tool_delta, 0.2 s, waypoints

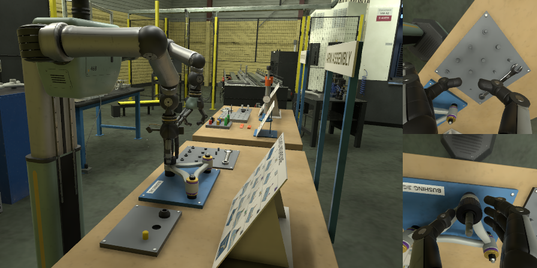R -116 417 1253, 2 100 -1, 4 1 100, 55, tips 0 -37 145, 23 35 146, 0 35 146, -23 35 146. L -25 350 1563, -1 100 1, 89 1 45, 27, tips 0 23 129, 23 -101 131, 0 -21 130, -23 -102 129. Base. Camera 499, 1 24 97, 100 -3 0

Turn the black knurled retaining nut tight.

R500499501500500445499t500501500i500500500m500500500r500500500 L500500500500500500499t500499500i500497498m500500500r500501501 B500500500
